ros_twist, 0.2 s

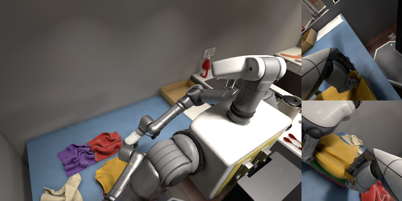R 473 181 71, -2 18 -98, -7 98 18, 17, tips 16 33 135, 25 67 135, 7 66 135, -11 67 131. L 331 170 71, -1 13 -99, -7 99 13, 17, tips 16 -34 134, 25 -67 135, 7 -67 135, -12 -66 131. Base. Camera -120 446 1081, 63 -42 -66, -52 -85 5

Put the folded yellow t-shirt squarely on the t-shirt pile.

right_twist: {linear: {x: 0.007, y: -0.026, z: 0.065}, angular: {x: -0.17, y: -0.03, z: 0.00}}
right_gripper: {position: 0.020}
right_thumb: {thumb_x: 0.000, thumb_y: 0.000, thumb_z: 0.000}
right_index: {index_x: 0.000, index_y: 0.000, index_z: 0.000}
right_middle: {middle_x: 0.000, middle_y: 0.011, middle_z: 0.000}
right_ring: {ring_x: 0.000, ring_y: 0.011, ring_z: 0.000}
left_twist: {linear: {x: 0.002, y: -0.017, z: 0.062}, angular: {x: -0.16, y: -0.01, z: 0.00}}
left_gripper: {position: 0.025}
left_thumb: {thumb_x: -0.006, thumb_y: 0.019, thumb_z: 0.000}
left_index: {index_x: 0.000, index_y: -0.013, index_z: -0.001}
left_middle: {middle_x: 0.000, middle_y: -0.006, middle_z: 0.002}
left_ring: {ring_x: 0.000, ring_y: -0.014, ring_z: 0.000}
cmd_vel: {linear: {x: 0.000, y: 0.000}, angular: {z: 0.00}}
